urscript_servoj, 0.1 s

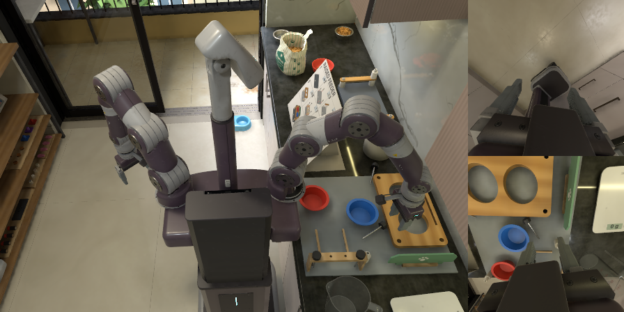R joints 110 15 21 104 2 37 -32, -64 -541 191, 0 -5 -100, -98 -18 0, 46. L joints 45 19 14 136 0 10 -5, 238 369 120, 0 0 -100, 64 -77 0, 94. Torso joints 767. Base. Camera -653 -27 1260, 64 1 -77, -4 -100 -4
servoj([1.9196, 0.2682, 0.3637, 1.8180, 0.0318, 0.6500, -0.5559]) # right
rq_move(131) # right
servoj([0.7905, 0.3356, 0.2505, 2.3711, -0.0032, 0.1799, -0.0958]) # left
rq_move(0) # left
set_torso([0.767])
set_base([0.000, 0.000, 0.0000])

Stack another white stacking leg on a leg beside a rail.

servoj([1.9630, 0.2721, 0.4027, 1.8534, 0.0311, 0.5801, -0.6437]) # right
